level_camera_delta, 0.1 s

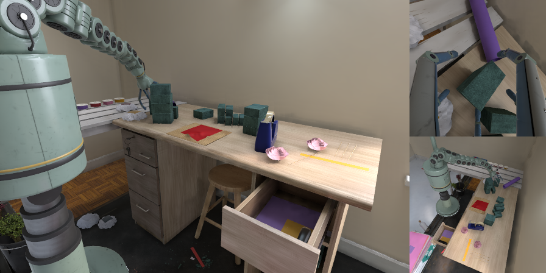R -307 282 1418, 27 81 52, 74 17 -65, 153, tips 0 -83 191, 79 -26 192, 49 67 192, -48 67 192, -78 -25 192. Camera 523, 0 34 94, 100 0 0

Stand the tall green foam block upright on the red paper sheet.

R500501500500500500492t500510500i496501500m498496500r502496500l504501500
